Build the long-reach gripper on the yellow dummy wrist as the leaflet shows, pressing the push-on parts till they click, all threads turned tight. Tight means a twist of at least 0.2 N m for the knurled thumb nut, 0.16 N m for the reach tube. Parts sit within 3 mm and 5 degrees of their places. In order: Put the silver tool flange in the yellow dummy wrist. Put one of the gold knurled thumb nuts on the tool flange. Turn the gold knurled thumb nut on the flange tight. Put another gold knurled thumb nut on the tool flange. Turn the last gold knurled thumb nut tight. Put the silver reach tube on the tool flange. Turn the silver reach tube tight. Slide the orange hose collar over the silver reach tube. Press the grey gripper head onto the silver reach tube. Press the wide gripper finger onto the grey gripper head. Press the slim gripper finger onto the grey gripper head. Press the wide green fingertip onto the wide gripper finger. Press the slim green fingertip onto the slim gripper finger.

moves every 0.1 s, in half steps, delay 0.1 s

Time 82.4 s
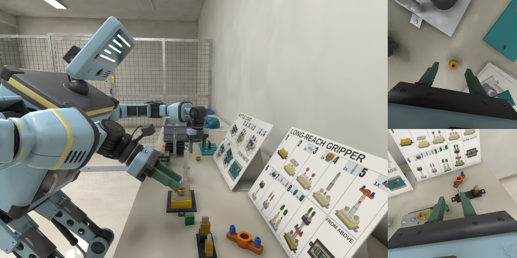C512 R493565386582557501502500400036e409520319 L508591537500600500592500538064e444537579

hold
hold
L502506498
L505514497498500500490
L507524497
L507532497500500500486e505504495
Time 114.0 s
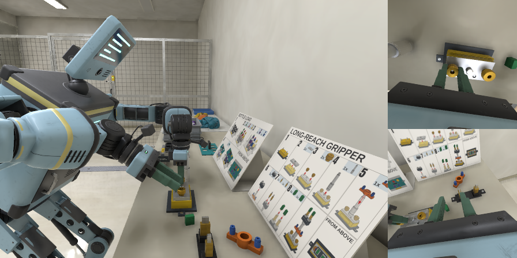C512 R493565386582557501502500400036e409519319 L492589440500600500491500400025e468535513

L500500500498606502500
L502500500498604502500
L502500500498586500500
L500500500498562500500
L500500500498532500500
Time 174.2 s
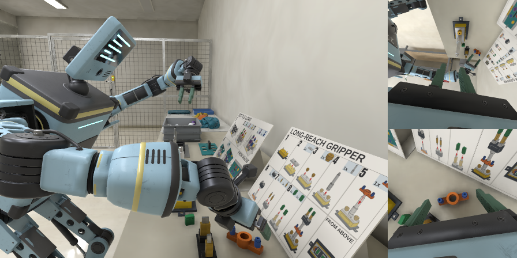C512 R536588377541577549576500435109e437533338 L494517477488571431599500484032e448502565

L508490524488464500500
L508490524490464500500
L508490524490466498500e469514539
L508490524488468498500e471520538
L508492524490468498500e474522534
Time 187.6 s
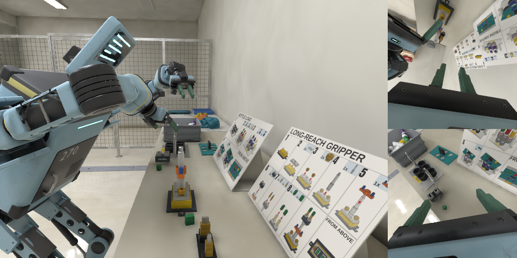C512 R471549490535566566589499454110e452505375 L498512488531558424592500538032e433509583

R484518568507466497500
R485530566506468499500
R485546564508468499500
R487564565509470497500e520560546
R487576563511474498500e517564545
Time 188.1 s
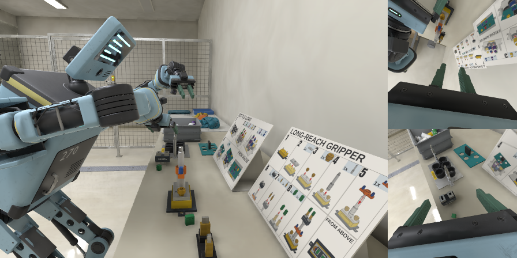C512 R466559508514561578598500483110e457517387 L498512488531558424592500538032e433509583

R486582560511474498500e514574549
R486582556511476498500e509574542
R487572551510480500500 L500498500498500500500
R492554535508484499500
R494536521504490501500
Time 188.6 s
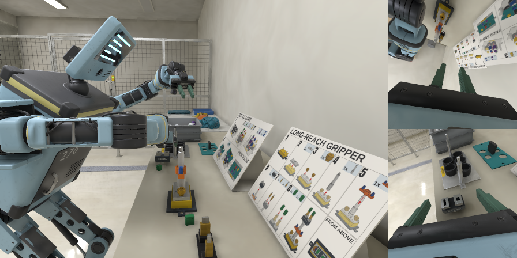C512 R462578521498554584600501502110e459532397 L498512488531557424592500538032e433509583

R498516510
hold
hold
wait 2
R498506502500498498500
R495514503500498498497
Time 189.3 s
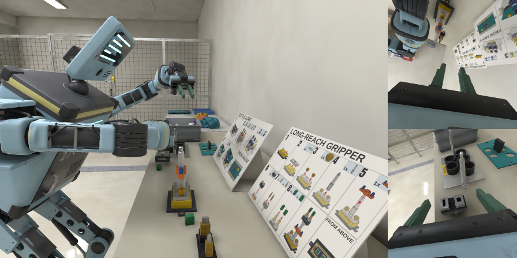C512 R462581523495553585600500505110e458538400 L498512488531557424592500538032e433509584

R493528507500498500500
R490538510500496500494
R491548515
R496550513500500500495
R498544512
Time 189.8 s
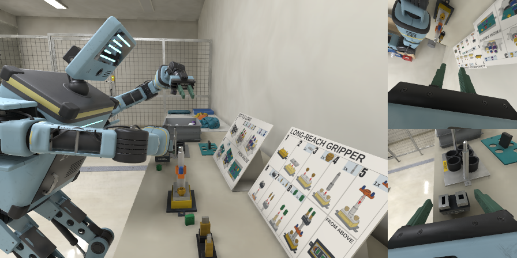C512 R460588525493553585600500508101e458544402 L498512488531557424592500538032e433509584

R500534510
R501522506
R502514502
hold
R500502500500500500497
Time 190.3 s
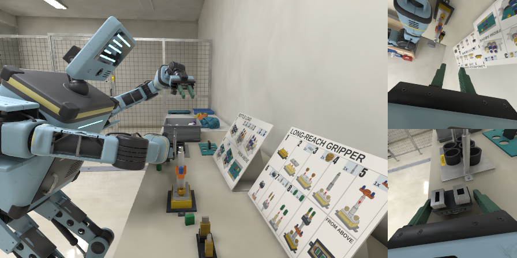C512 R460596528494553585600500507096e456549405 L498512488531557424592500538032e433509584

R500500500500500500460
R500500500500500500460
R500500500500500500460
R500500500500500500490
R500500500500500500490
R500500500500500500490
hold
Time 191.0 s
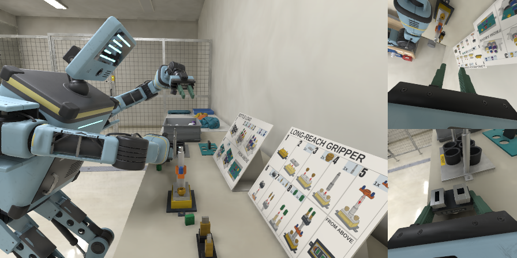C512 R460597528494553585600500507076e456550405 L498512488531557424592500538032e433509584

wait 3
R500492500
R500482498
R503464492500504500500e508460491
R507450481500510500500e510448479
R515438462500516500500e508470455
R523432447500524500500e503494434
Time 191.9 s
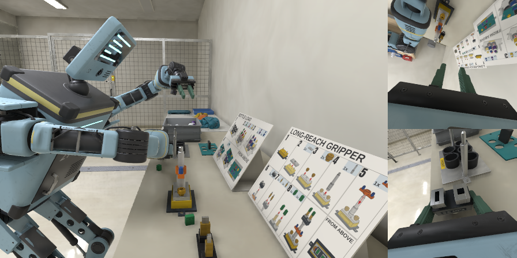C512 R461590526497553584600500504076e458543403 L498512488531557424592500538032e433509584

R532430432500530500500e500498427
R533428427502534500500e498494429
R533426425500536500500e495490432 L500500500
R534426423500538500500e494480440
R534428421500538500500
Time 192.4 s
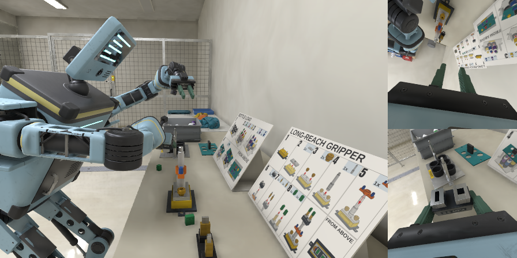C512 R469572508521553582597500476076e458541385 L498512488531557424592500538032e433509584

R534436419500536500500
R534442419500536500500
R533450416500536500500e486472451
R533456414500536500500e484470451
R533460412500538502500e483474455
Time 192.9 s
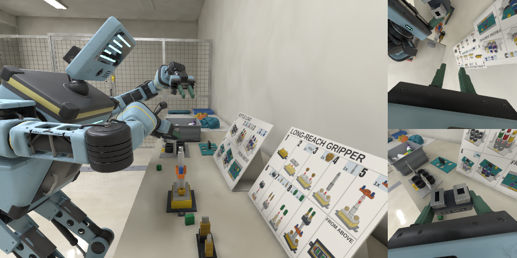C512 R479555486548553571583499444076e455534370 L498512488531557424592500538032e433509583

R534462410500538502500e482476454
R534462410498536500500e481474458
R534462410498536500500e480472462
R533464412500538502500e480472462
R531468414500538500500
